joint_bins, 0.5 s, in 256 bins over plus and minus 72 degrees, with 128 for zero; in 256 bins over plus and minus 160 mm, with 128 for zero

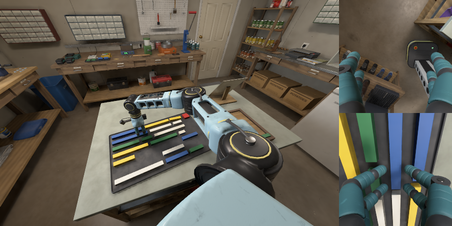R joints 78 43 -93 74 85 -76 56, 552 -270 52, 0 0 -100, 91 -40 0, 28, tips 19 -22 131, 19 22 131, -19 21 131, -19 -22 131. L joints 69 82 -44 108 -85 115 -64, 393 411 303, 0 0 -100, 0 -100 0, 112, tips 19 66 131, 19 -66 131, -19 -66 131, -19 66 131. Torso joints 727. Base. Head -47 42. Camera 110 -61 614, 50 -55 -67, -73 -68 0

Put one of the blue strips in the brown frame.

125 127 128 125 127 131 127 63 128 128 128 128 128 128 128 128 128 128 128 128 128 128 128 128 128 128 128 255 128 128 128 128 128 128 128 128 128 128 128 128 128 128 128 128 128 128
